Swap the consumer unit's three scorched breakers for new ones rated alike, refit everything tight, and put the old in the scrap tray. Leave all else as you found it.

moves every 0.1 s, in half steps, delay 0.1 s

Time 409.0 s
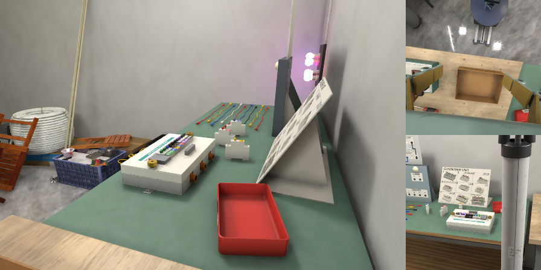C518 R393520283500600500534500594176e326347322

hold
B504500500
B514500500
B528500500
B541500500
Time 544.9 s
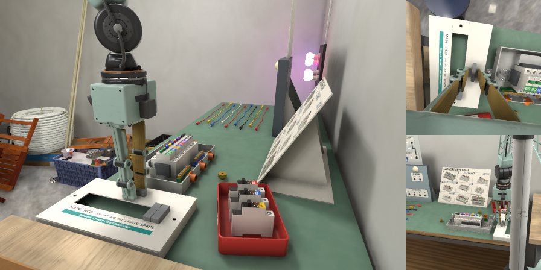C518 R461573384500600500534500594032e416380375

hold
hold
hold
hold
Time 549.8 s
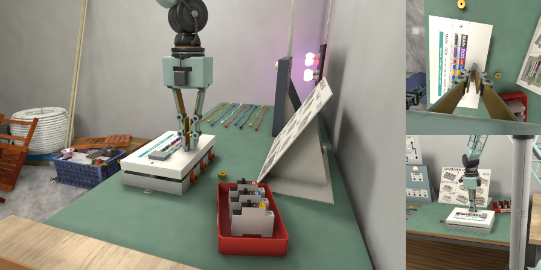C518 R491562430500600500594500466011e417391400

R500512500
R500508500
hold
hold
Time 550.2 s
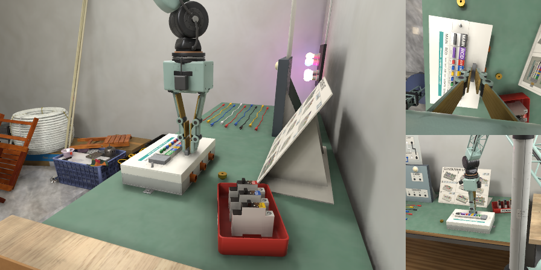C518 R491565430500600500594500466011e419393400

R500504500500500500519
hold
hold
hold
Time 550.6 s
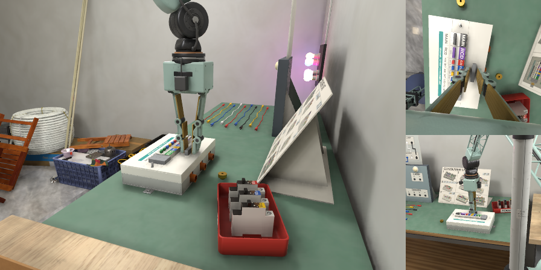C518 R492565430500600500594500466029e419393400

hold
hold
R498494499
R497478501
R509462495500498500508
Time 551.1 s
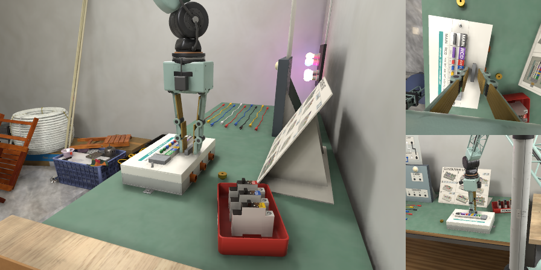C518 R491565430500600500594500466030e418392400

R529450482500494500500
R552458466500488500500
R573480451500484500500
R584506447500482500500
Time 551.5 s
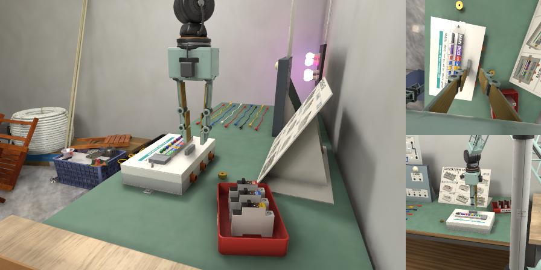C518 R497555427501600500596499471038e418389396

R581522448500484500500
R561542461498488499500
R531572479499492497500
R511580494
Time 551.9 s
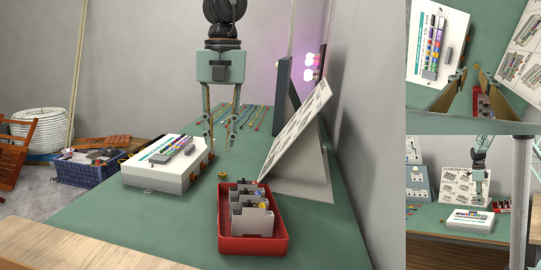C518 R514559416499600500598501483038e428400389

R503556497
R500530500
R497516501
hold
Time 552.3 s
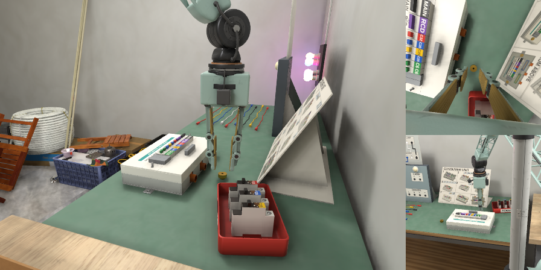C518 R515572415500600500599500484038e432408390

R500500500
hold
hold
hold
R500512500500506500495
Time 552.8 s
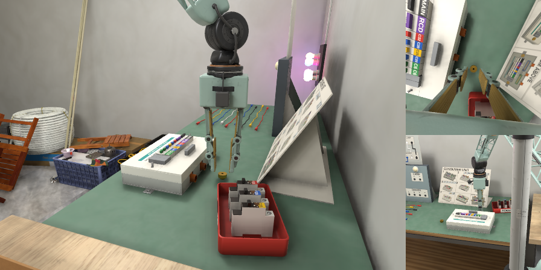C518 R515573415500600500599500484038e432408390

R500522500500512500500
R499526497500514500500
R499520497500512500500
R500512500500508500500
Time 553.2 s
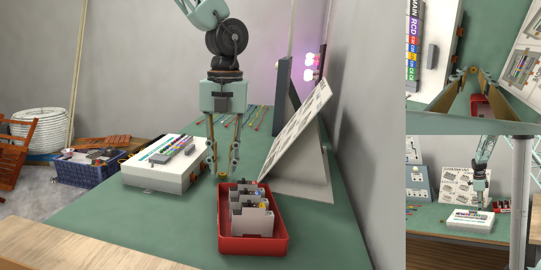C518 R515576415500600500597500477033e433410391

hold
R500500500
R500500500500500500467
hold
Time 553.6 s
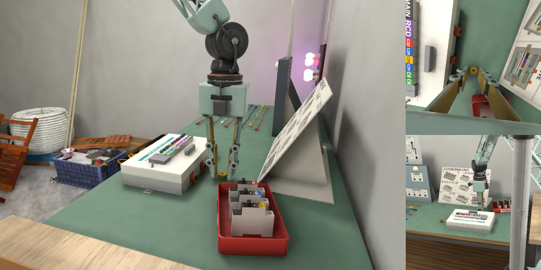C518 R515578415500600500596500473033e434411391

hold
hold
hold
hold
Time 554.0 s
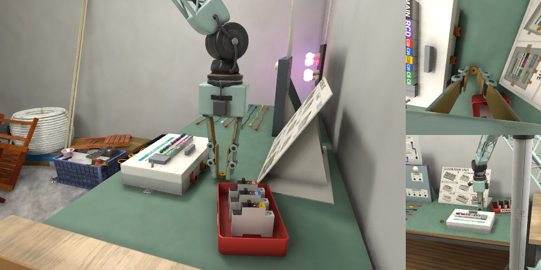C518 R515578415500600500596500473025e434411391

hold
hold
R500486500
R500470500
R498442499
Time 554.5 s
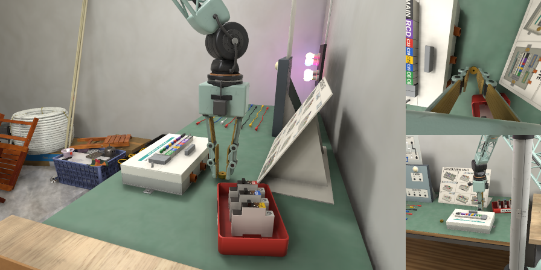C518 R515577415500600500596500473024e434410391

R498424499
R486420496500496500500
R471436492499494502500
R441462485499490502500
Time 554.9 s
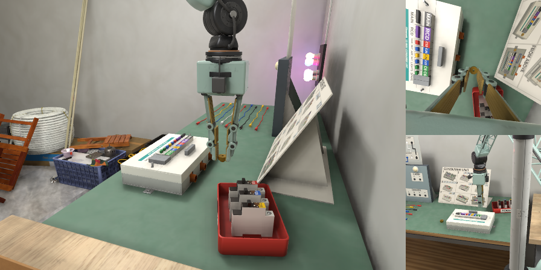C518 R514562415501600500597499475024e428400389

R417486480499486502500
R406498475499484502500
R404500474500484504500
R404500476499484506500
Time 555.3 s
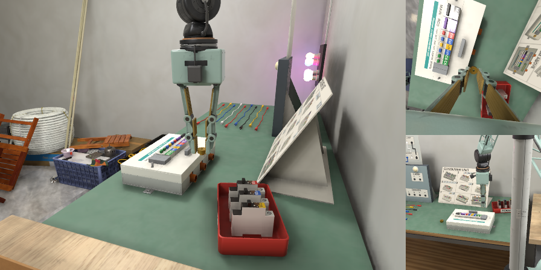C518 R497557410503600500599498484024e419386387

R404500476498484506500
R407500477498484506500
R417500480498486504500
R445504485500490504500
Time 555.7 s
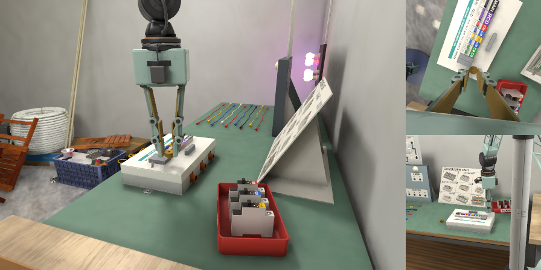C518 R476557405502600500600498497024e410376385

R471504492
R490506498498498506500
R496504500
hold
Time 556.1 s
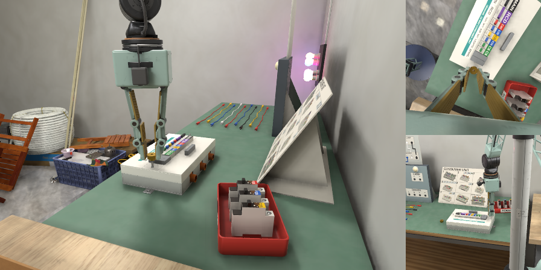C518 R468558403501600500600499502024e408373384

hold
hold
R500508500
R500514500
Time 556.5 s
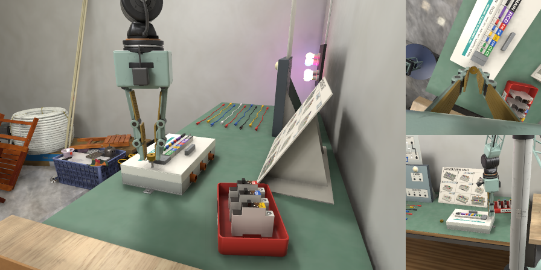C518 R468558403500600500600500502024e408374384

R500518500
R500516500
R500510500
hold
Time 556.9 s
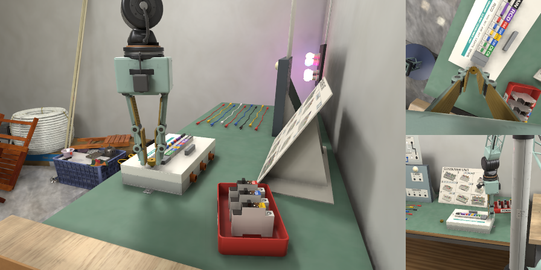C518 R468562403500600500600500502024e410376385

hold
R498502499502512501500
R498502499500526500500
R497502501500542500500
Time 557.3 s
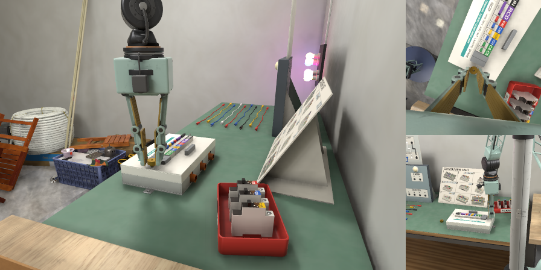C518 R468562403500600501600500495024e410376385

R497502501500556500500
R496502500500562500500
R497502503500560500500
R497502501500548500500
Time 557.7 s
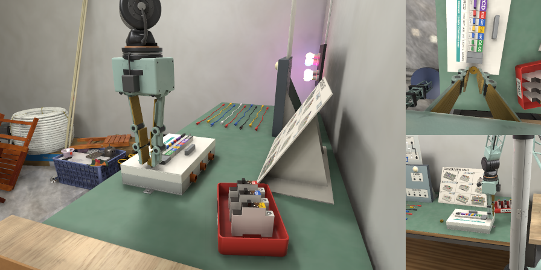C518 R467562403500600500589500455024e410376385

R497502501500534500510
R498502499500518500506
hold
hold
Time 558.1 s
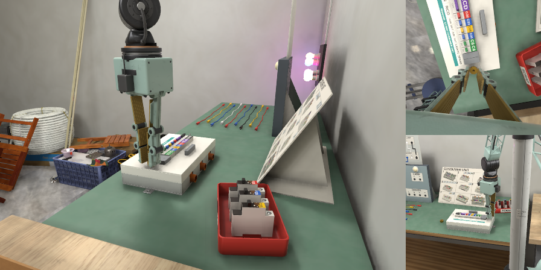C518 R467562403500600500578500437030e409376385

R499500502500498500500
R501498503500488500500
R502500501500476500500
R503500499500464500500
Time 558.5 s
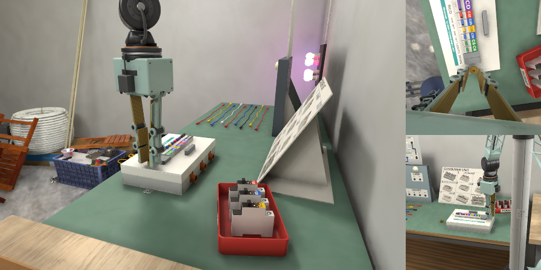C518 R467562403500600500582500442031e410376385

R503500497500456500500
R501500494500464500500
R497500488500482500500
R503500488500494500500
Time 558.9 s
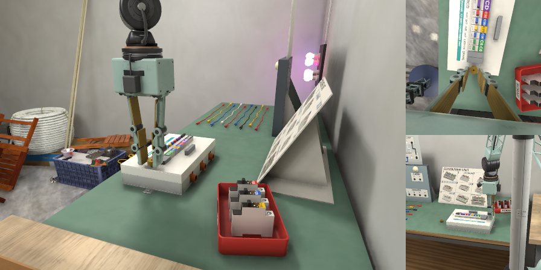C518 R467562402500600500594500466031e410376385

R510500498
R516500522
R517500540
R504500537
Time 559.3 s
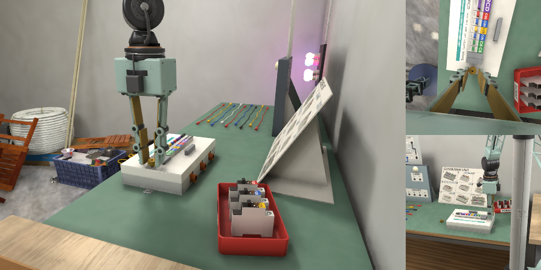C518 R469562404499600500595501468031e411377385

R487500516
R477498483
R483500460
R494502463
